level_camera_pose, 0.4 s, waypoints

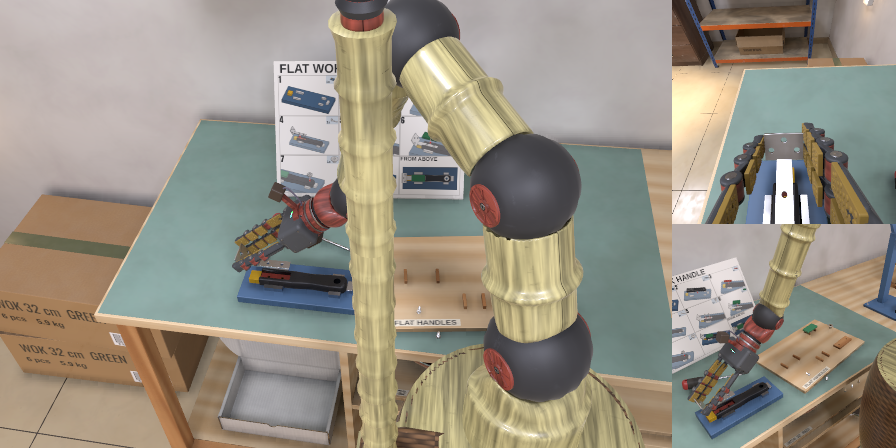R -234 987 941, -78 62 12, 16 0 99, 44. Camera 1080, -4 70 72, 100 6 0
R442747485422562512516500599044

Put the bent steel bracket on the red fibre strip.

R440752485422561513516500599031
